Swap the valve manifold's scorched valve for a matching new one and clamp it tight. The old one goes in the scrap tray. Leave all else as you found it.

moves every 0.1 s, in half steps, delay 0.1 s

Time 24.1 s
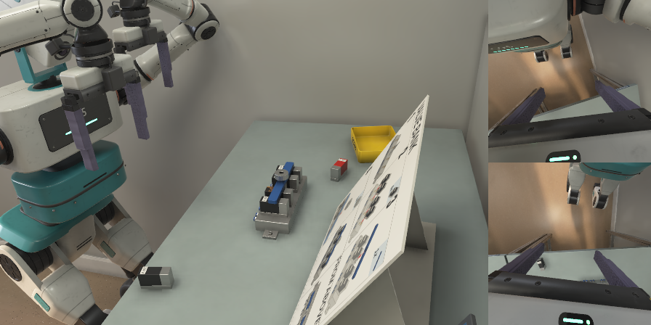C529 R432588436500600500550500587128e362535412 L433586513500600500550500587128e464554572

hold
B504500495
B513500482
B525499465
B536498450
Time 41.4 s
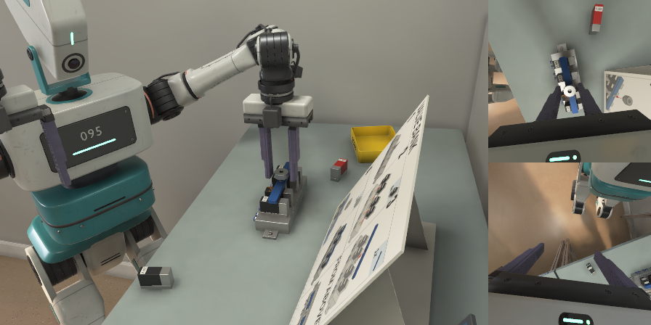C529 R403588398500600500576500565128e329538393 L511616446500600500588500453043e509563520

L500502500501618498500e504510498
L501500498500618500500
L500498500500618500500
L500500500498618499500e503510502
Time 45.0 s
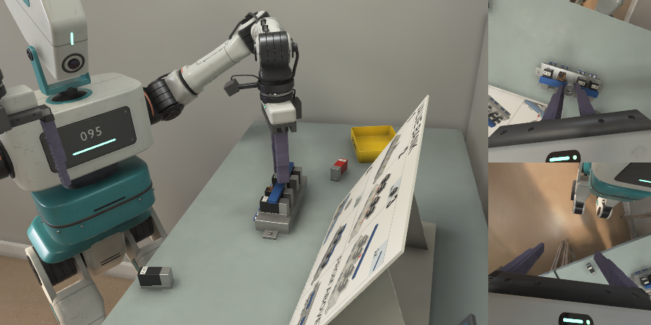C529 R403588398500600500576500565128e329538393 L511615446500600500477500597029e505555520

L500500500499380502500
L500500500497388501514
L500500500498432499500
L500500500500476500500
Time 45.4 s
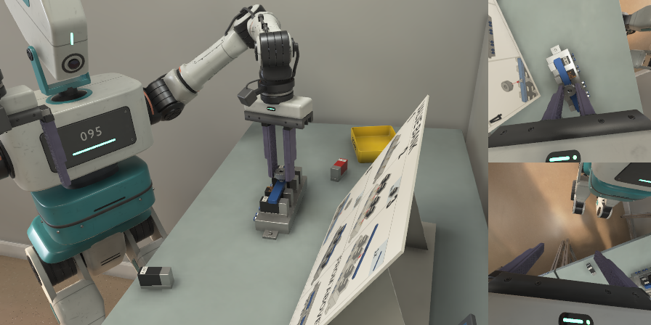C529 R403588398500600500576500565128e329538393 L511615446500600500412500547030e503551521

hold
L500500500500508500500
L500500500500550500500e503504502
L500500500498596499500
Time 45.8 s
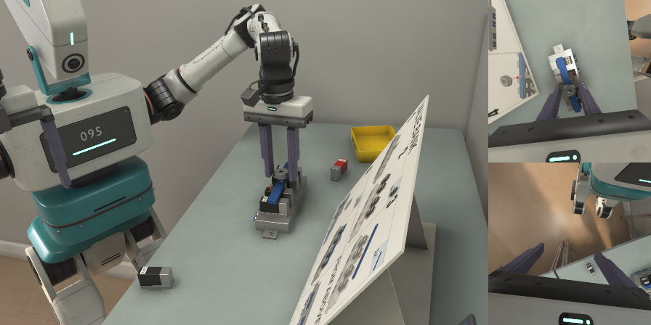C529 R403588398500600500576500565128e329538393 L511615446500600500419500558043e503551521

L500500500498616499500e512518500
L500502500501618498500
L500500500501618498500e509516497
L500500500500618500500
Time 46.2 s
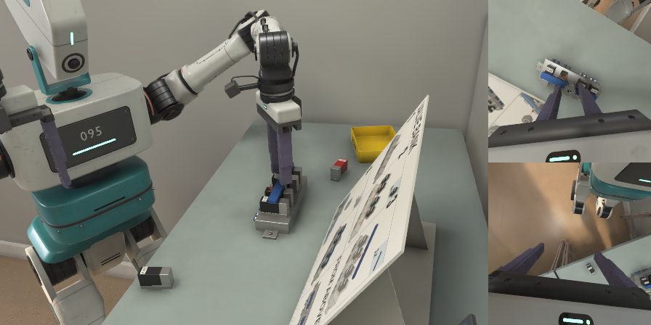C529 R403588398500600500576500565128e329538393 L511615446500600500494500600043e506555521

L500500500500618500500
L500502500501618498500e507514497
L500500500501620498500
L500498500500620500500
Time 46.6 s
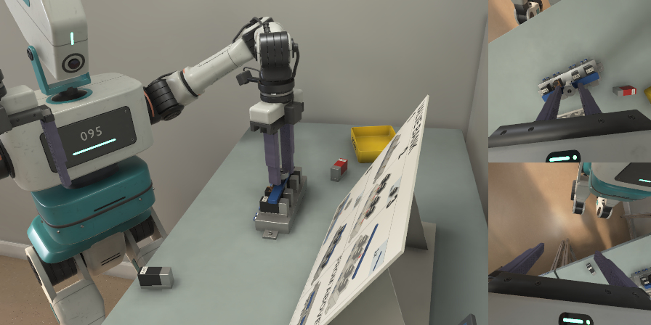C529 R402589398500600500576500565128e329538393 L510615446500600500574500567043e508559521

L500500500500618500500e507514497
L500502500501618498500
L500500500501618498500e504510498
L500500500500618500500
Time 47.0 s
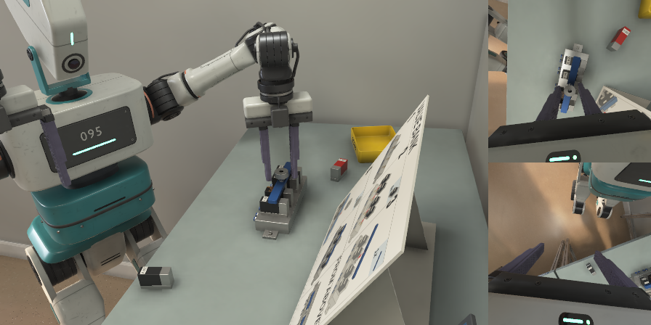C529 R402588398500600500576500565128e329538393 L510615446500600500600500495043e509562520

L500500500500618500500
L500500500498618499500e506510499
L500500500498618499500
L500500500499618497500
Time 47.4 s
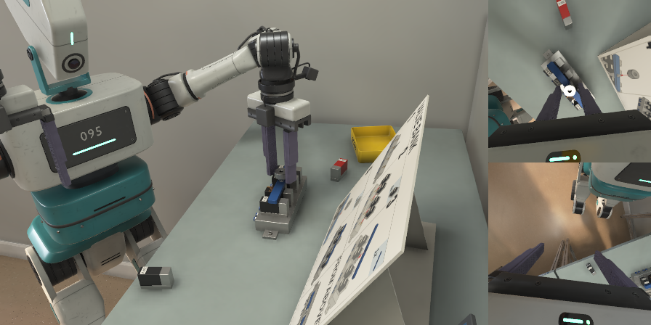C529 R403588398500600500576500565128e329538393 L511615446500600499559500419043e510564520

L500502500501618498500e503510495
L500500500501620498500
L500498500500620500500
L500500500500618500500e504512498
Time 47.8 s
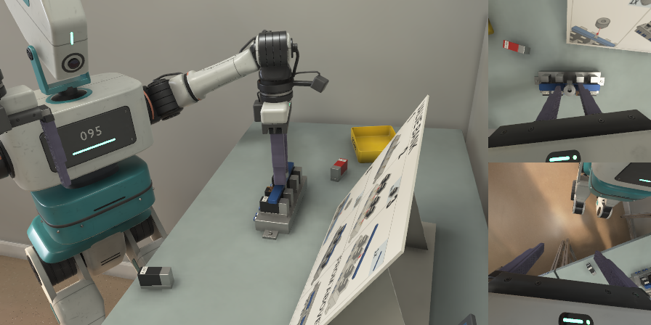C529 R402588398500600500576500565128e329538393 L510615446500600500463500407043e511568518

L500502500500618500500
L500500500498610499460e502506497
L500500500500568500460
L500500500500524500460
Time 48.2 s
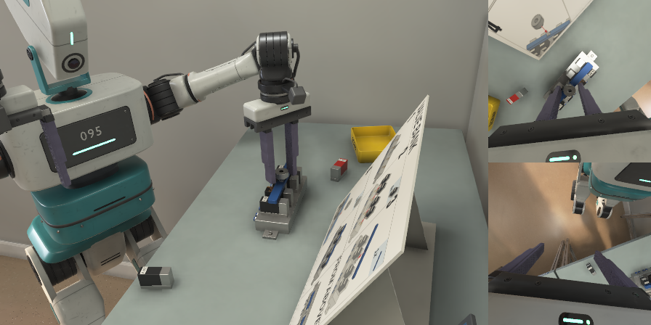C529 R403588398500600500576500565128e329538393 L511615446500600500411500454043e512569518

L500500500
L500500500500500500463
hold
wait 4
L500500500500450500500
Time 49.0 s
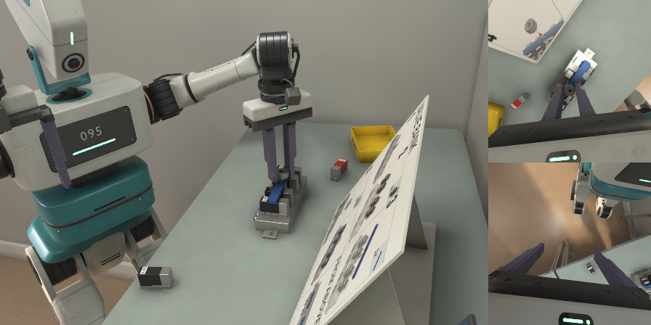C529 R403588398500600500576500565128e329538393 L510615446500600500409500458029e512570518

L500500500500400500500e497490505
L500500500500382500500
L500500500500382500500
L500500500500382500500e495486504
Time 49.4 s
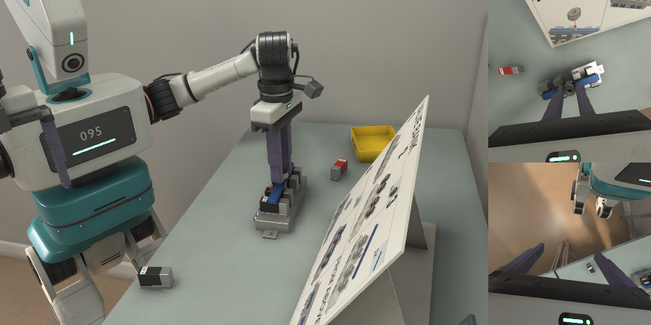C529 R402588398500600500576500565128e329538393 L510615446500600500458500409029e511568519

L500500500500382500500
L500500500499382502500e495486504
L500500500499382502500
L500500500499380502500
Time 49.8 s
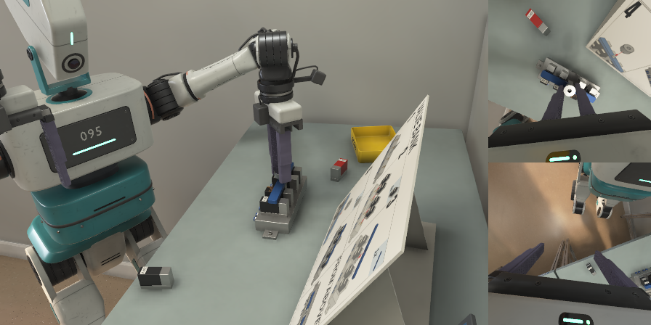C529 R403588398500600500576500565128e329538393 L510615446500600500544500410029e510565519

L500500500500380500500e494486501
L500500500500382500500
L500500500499382502500e493484503
L500500500499382502500
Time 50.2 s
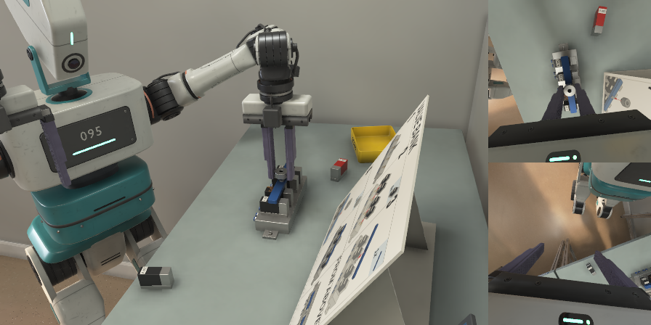C529 R403588398500600500576500565128e329538393 L511615446500600500598499479029e509563520

L500500500499380502500e493484503
L500500500501380503500
L500500500499382502500e493486503
L500500500499382502500
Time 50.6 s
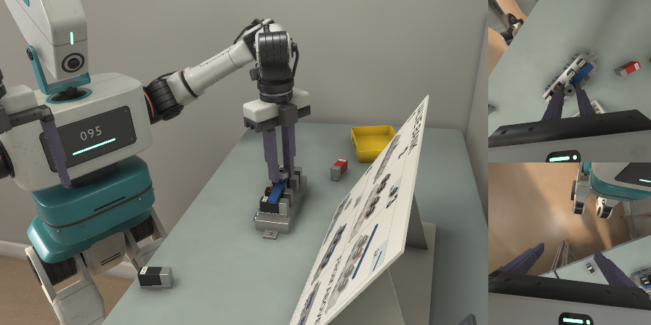C529 R403588398500600500576500565128e329538393 L511615446501600500570500571029e507559520

L500500500499382502500e491482503
L500500500499382502500
L500500500499380502500
L500500500499380502500e490482505
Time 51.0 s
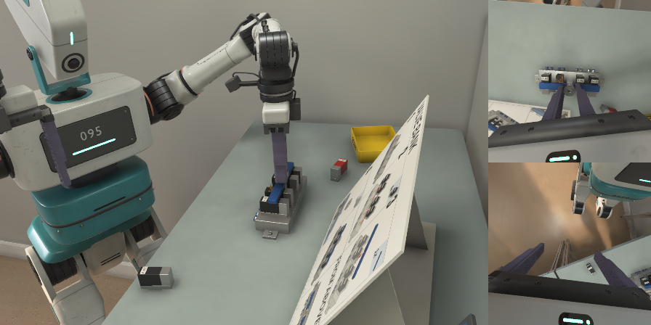C529 R402588398500600500576500565128e329538393 L511615446500600500499500600029e506556520

L500500500499382502500
L500500500500382500500e486478503
L500500500498390499514
L500500500498432499500
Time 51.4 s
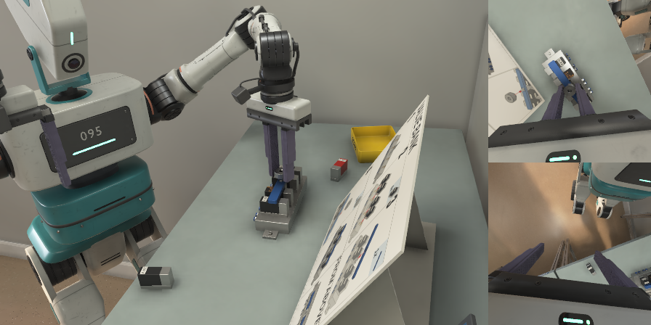C529 R403588398500600500576500565128e329538393 L511615446500600500422500562029e503552521

L500500500500476500500
hold
hold
hold
L500500500500508500500
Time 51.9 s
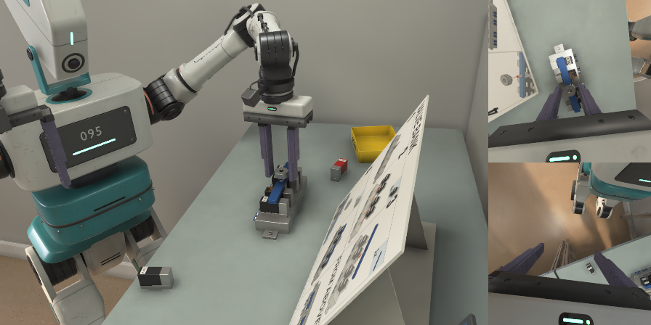C529 R403588398500600500576500565128e329538393 L511615446500600500411500545043e503550521

L500500500500548500500
L500500500500592500500e509514501
L500500500500614500500
L500498500500618500500e511518502
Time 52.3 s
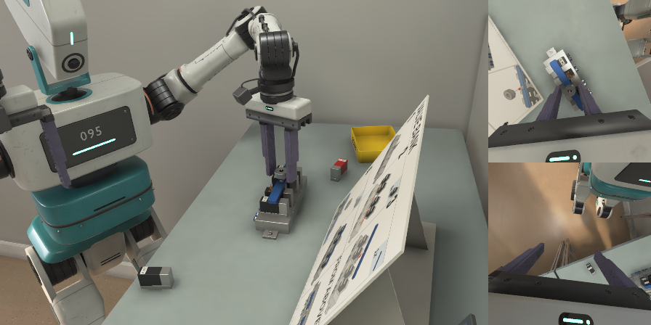C529 R403588398500600500576500565128e329538393 L511615446500600500441500581043e504553521

L500500500500616500500
L500500500500616500500e510518499
L500500500500616500500
L500500500499616497500e507514500
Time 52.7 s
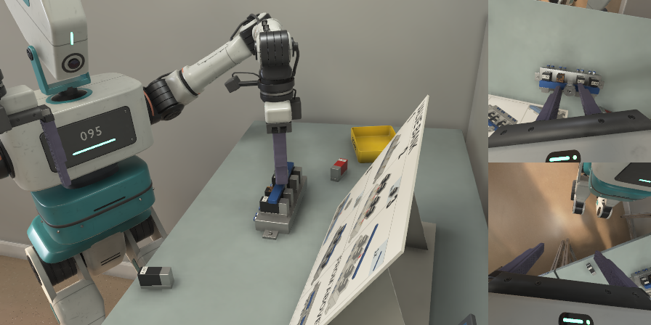C529 R403588398500600500576500565128e329538393 L510615446500600500514500599043e506556521

L500500500498618499500
L500500500500618500500e507514497
L500502500501616498500
L500500500501616498500
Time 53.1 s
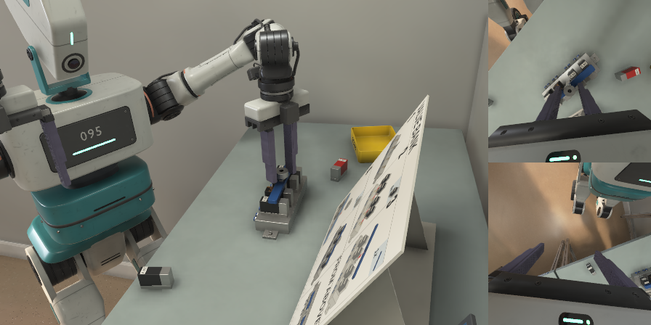C529 R403588398500600500576500565128e329538393 L511615446500600499586501552043e508560521

L500500500501616498500e505512496
L500500500500616500500
L500500500500618500500e504510498
L502500501498618499500
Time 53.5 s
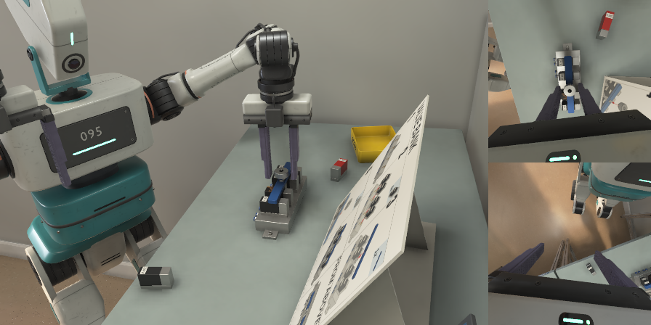C529 R403588398500600500576500565128e329538393 L510615446500600500594500467043e509563520

L500500500499616497500
L500500500501616498500e505510496
L500500500501616498500
L498500499500608500460e503508499
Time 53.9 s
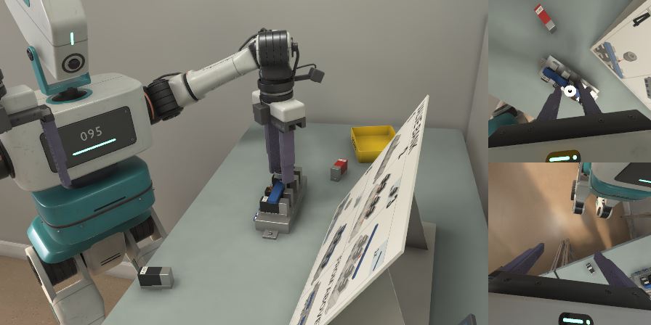C529 R403588398500600500576500565128e329538393 L511615446500600500534500406043e511566519

L500502500500568500460
L501500498500524500460
L500500500500504500500
hold
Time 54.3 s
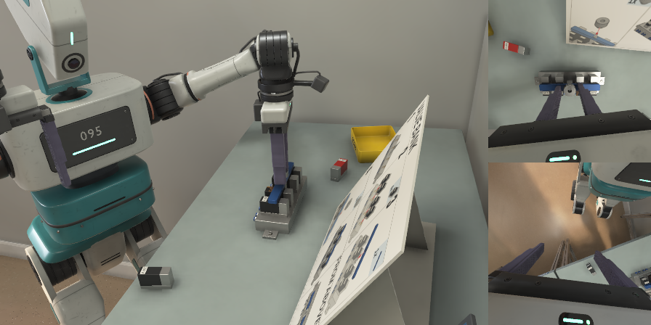C529 R403588398500600500576500565128e329538393 L511615446500600500483500401043e511567519

L500500500500500500471
L500500500500492500500
L500498500500450500500
L500498500500406500500e495488504
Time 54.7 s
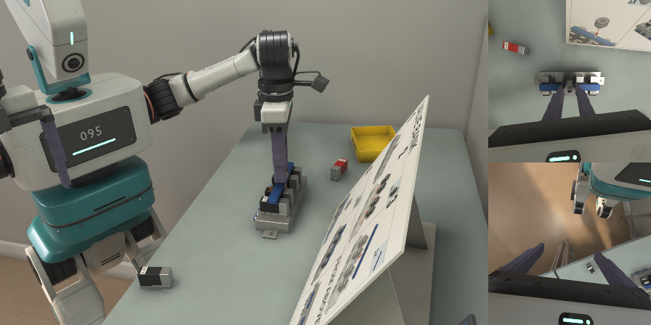C529 R403588398500600500576500565128e329538393 L511615446500600500490500401028e511567519

L500498500500388500500
L500498500500384500500
L500498500500382500500e495486504
L500496500499382502500
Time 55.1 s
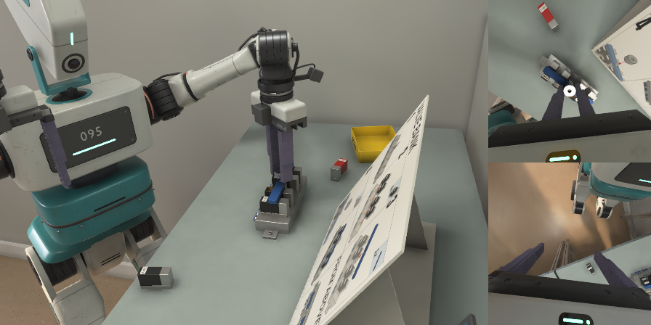C529 R403588398500600500576500565128e329538393 L511615446500600500559500419028e510565519

L500496500499384502500e493484503
L500496500500384500500
L500496500500384500500e492482502
L500496500499382502500
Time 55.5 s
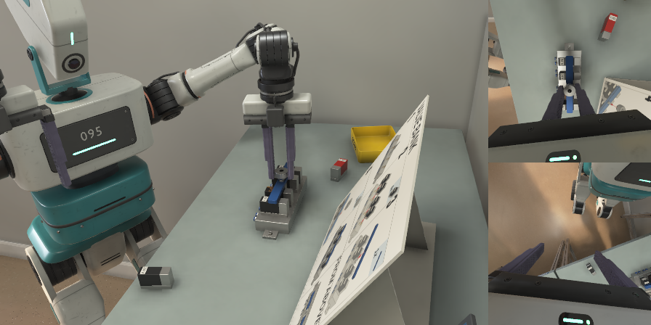C529 R403589398500600500576500565128e329538393 L511615446500600500600500505028e508561520

L500494500499382502500
L500494500502384501500e490480501
L500494500501384503500
L500494500499382502500
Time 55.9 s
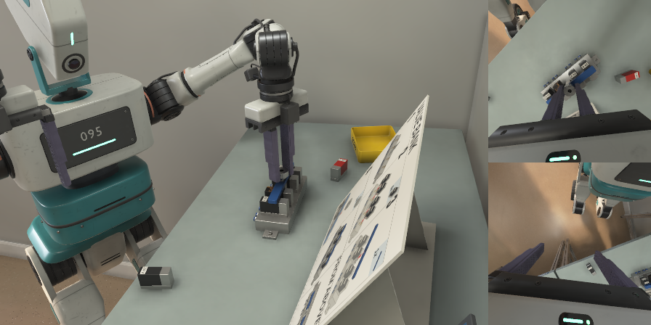C529 R403588398500600500576500565128e329538393 L511615446500600500568500573028e507558520

L500494500500382500500e491482503
L500494500500384500500
L500492500499384502500e488478504
L500492500499382502500e486476503
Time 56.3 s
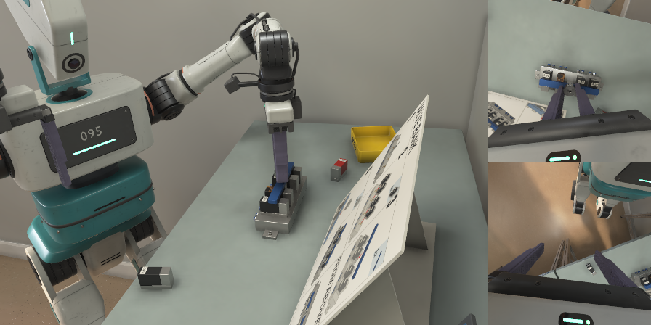C529 R403588398500600500576500565128e329538393 L511615446500600500476500597028e505554521

L500492500500382500500e484476502
L499498502500392500500e487480501
L500502500500432500500
hold
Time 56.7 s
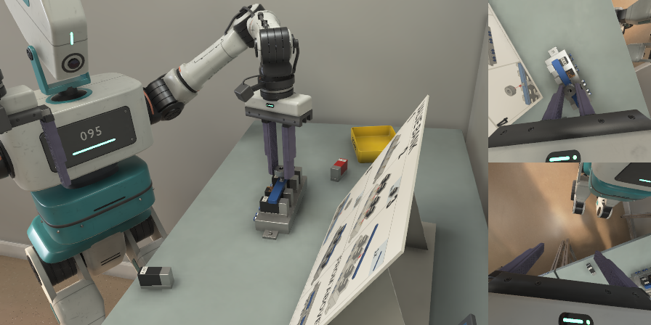C529 R403589398500600500576500565128e329538393 L511614446500600499416500554028e503550521

L500500500
hold
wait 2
L500490500
L500480500
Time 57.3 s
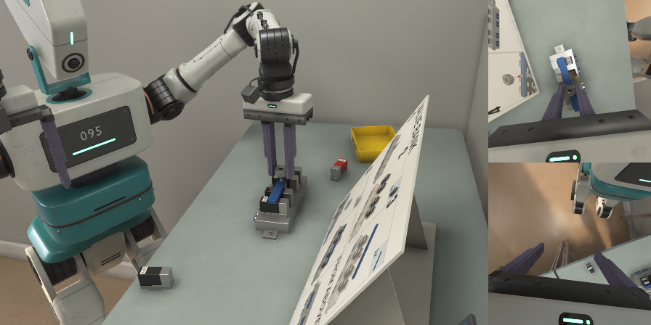C529 R403588398500600500576500565128e329538393 L511614446500600499411500546028e502550521

L499468502
L499462502
L506468502500510500500
L515480503500524500500
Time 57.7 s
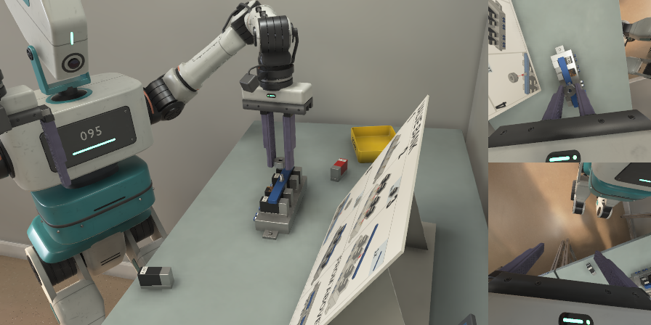C529 R403588398500600500576500565128e329538393 L511607446500600499411500546028e501548521

L532492509500550500500
L546498513501574498500e512518503
L554502516501588498500e512520503
L558500517501596498500e513522502
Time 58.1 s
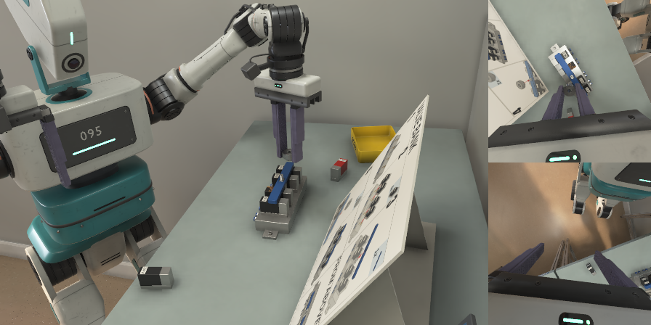C529 R403588398500600500576500565128e329538393 L518605448500600499439500579028e504552521

L560500518501600498500e513522499
L560502518501600498500e511520498
L553516513501588498500e511522498
L543532511500572500500e512524503
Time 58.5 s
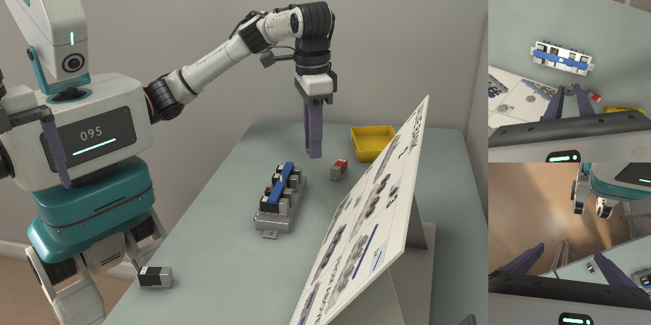C529 R403588398500600500576500565128e329538393 L530605451500600500500500600028e506555521

L528564509500548500500e516532513
L514590504499524497500e517536518
L504594501499510497500e515534517
L501580498
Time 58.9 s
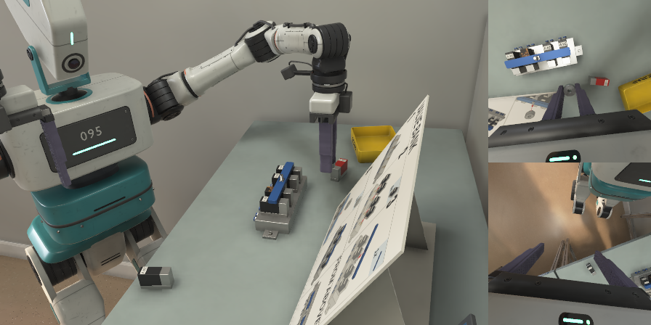C529 R403589398500600500576500565128e329538393 L537621453500600500538500593028e510564523

L500558500
L500536500
L500518500
L498510499
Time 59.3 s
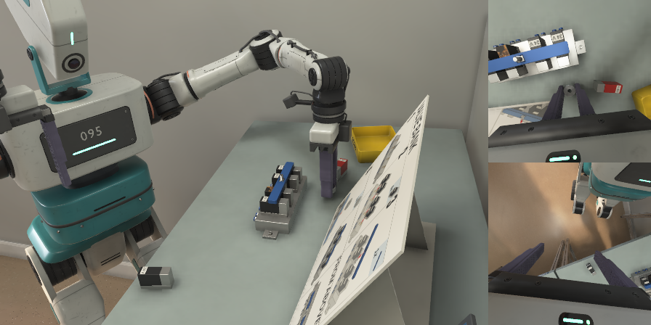C529 R403588398500600500576500565128e329538393 L537633453500600500538500592028e511567524

hold
L500502500
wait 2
L500502500500500500515
hold
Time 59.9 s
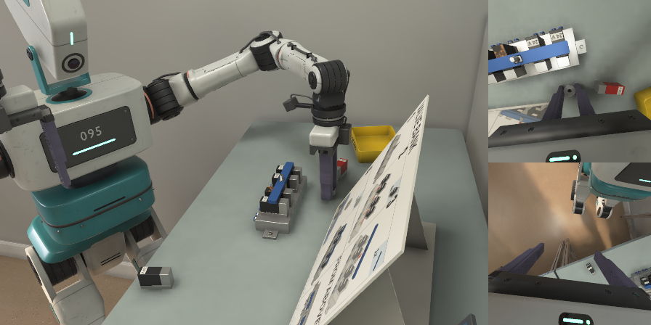C529 R402588398500600500576500565128e329538393 L537633453500600499538500592028e511568524

hold
hold
L500490500
L500470500
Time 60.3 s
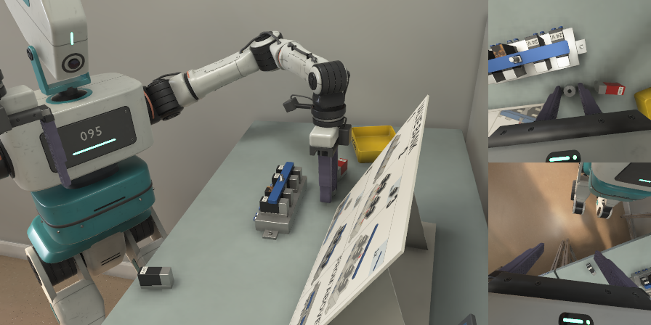C529 R403588398500600500576500565128e329538393 L537633453500600500538500592043e511568524

L500458500
L500458500
L500448500502500501493e490478493
L500422500e485466486
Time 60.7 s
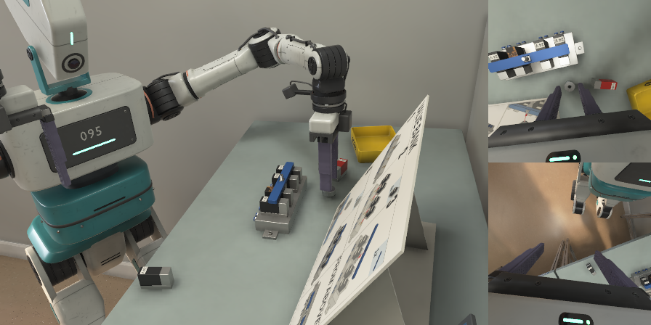C529 R403588398500600500576500565128e329538393 L537625453500600500539500592043e511566524

L492410497500510500500e484464485
L482420495500528500500
L468446491500552500500
L454472487500576500500
